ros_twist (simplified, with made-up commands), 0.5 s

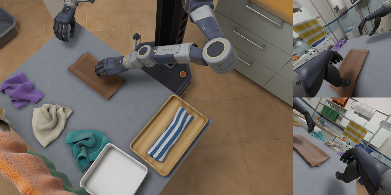R 423 -246 78, 50 28 -82, 78 25 57, 41, tips 15 19 124, 21 75 125, 4 75 125, -12 75 122, -27 77 110. L 440 21 83, 12 -35 -93, -67 66 -34, 69, tips 15 -5 124, 21 -89 126, 4 -90 125, -12 -90 122, -27 -88 110. Base. Camera 766 494 1099, -30 -23 -93, -61 79 0

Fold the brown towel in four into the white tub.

right_twist: {linear: {x: 0.010, y: -0.021, z: 0.004}, angular: {x: -0.06, y: -0.03, z: 0.14}}
right_gripper: {position: 0.041}
right_thumb: {thumb_x: 0.000, thumb_y: 0.000, thumb_z: 0.000}
right_index: {index_x: 0.000, index_y: 0.000, index_z: 0.000}
right_middle: {middle_x: 0.000, middle_y: 0.000, middle_z: 0.000}
right_ring: {ring_x: 0.000, ring_y: 0.000, ring_z: 0.000}
right_little: {little_x: 0.000, little_y: 0.000, little_z: 0.000}
left_twist: {linear: {x: 0.026, y: -0.047, z: -0.014}, angular: {x: 0.27, y: 0.02, z: -0.55}}
left_gripper: {position: 0.070}
left_thumb: {thumb_x: 0.000, thumb_y: 0.000, thumb_z: 0.000}
left_index: {index_x: 0.000, index_y: 0.000, index_z: 0.000}
left_middle: {middle_x: 0.000, middle_y: 0.000, middle_z: 0.000}
left_ring: {ring_x: 0.000, ring_y: 0.000, ring_z: 0.000}
left_little: {little_x: 0.000, little_y: 0.000, little_z: 0.000}
cmd_vel: {linear: {x: 0.000, y: 0.000}, angular: {z: 0.000}}
